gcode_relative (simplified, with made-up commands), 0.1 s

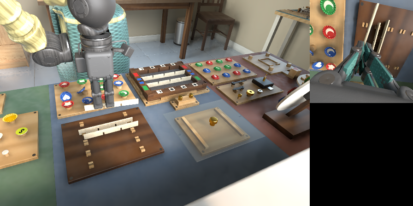R 632 -89 66, 0 0 -100, 99 -13 0, 2. Camera 1049 -156 381, -70 37 -61, 41 91 7

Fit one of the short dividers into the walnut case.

G91 G1 X-9.6 Y19.7 Z2.1 A0.1 B0.2 C-5.7 S0.0
